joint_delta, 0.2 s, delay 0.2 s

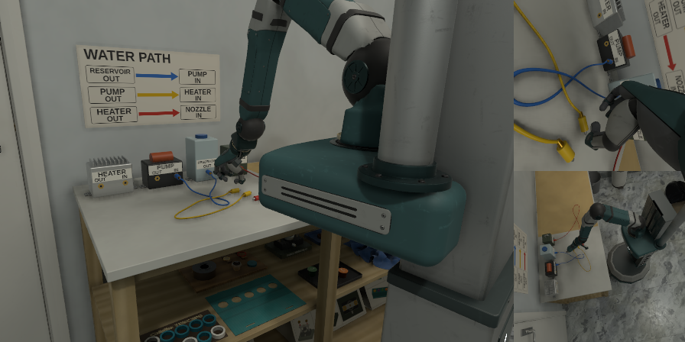R joints 14 47 115 -26 -36, 591 -143 32, 10 -39 -92, 97 23 0, 16, tips 17 25 106, 17 69 108, 6 43 74. Torso joints 670. Base. Camera -191 512 338, 69 -68 -25, -70 -72 2

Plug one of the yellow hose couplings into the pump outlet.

R501507497499497501t500501500i500499500m500500500 B500500500
